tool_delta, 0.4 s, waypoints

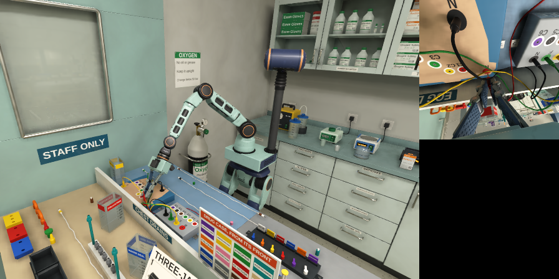R -293 674 977, -35 76 -54, 85 1 -53, 10. Base. Camera 1621, 1 36 93, 100 -3 0

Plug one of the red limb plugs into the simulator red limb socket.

R503500502500500500490 B500500500
